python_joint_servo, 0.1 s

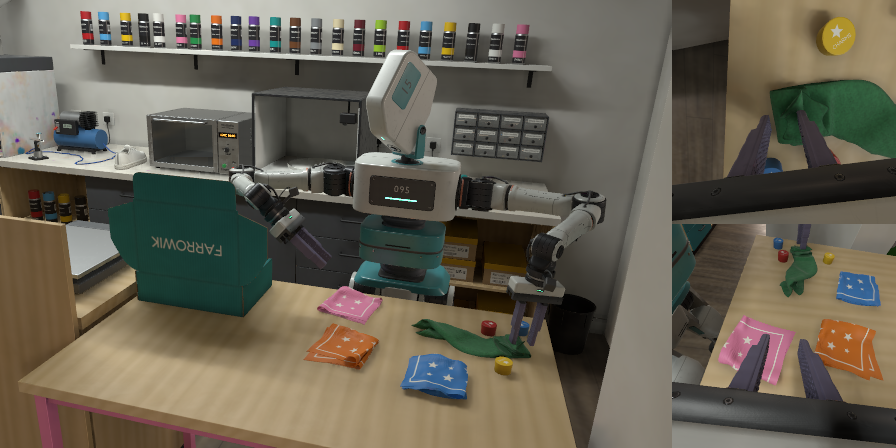R joints 83 74 -78 112 -48 67 -60, 398 -171 164, -1 76 -65, 100 1 -1, 41. L joints 104 75 -110 105 -85 78 47, 426 384 33, 3 -9 -100, 32 -94 9, 38. Torso joints 328. Base. Camera 1767 224 747, -92 -24 -32, -27 96 4
right.servo_j([1.442, 1.296, -1.362, 1.954, -0.840, 1.166, -1.046])
right.gripper.move(0.041)
left.servo_j([1.812, 1.305, -1.926, 1.828, -1.476, 1.366, 0.822])
left.gripper.move(0.038)
torso.move(0.328)
base.move(0.000, 0.000, 0.000)

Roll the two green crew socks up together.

left.servo_j([1.790, 1.304, -1.932, 1.827, -1.489, 1.338, 0.821])
